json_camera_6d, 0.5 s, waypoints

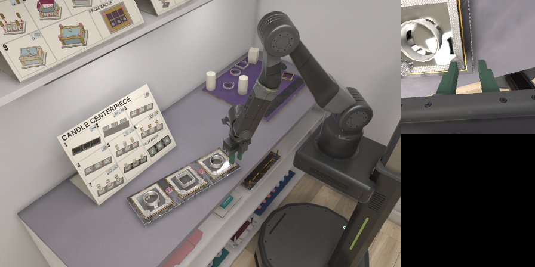R 143 104 1442, 0 73 68, 80 -41 44, 31. Base. Camera 1107, -1 -73 -68
{"arm": {"position": [0.143, 0.104, 1.442], "rotation": [-0.597, -0.547, 0.587, 0.802, -0.409, 0.436], "gripper": 0.031}, "base": [0.000, 0.000, 0.000]}

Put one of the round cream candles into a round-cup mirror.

{"arm": {"position": [0.143, 0.089, 1.429], "rotation": [-0.597, -0.546, 0.588, 0.802, -0.413, 0.431], "gripper": 0.031}, "base": [0.000, 0.000, 0.000]}
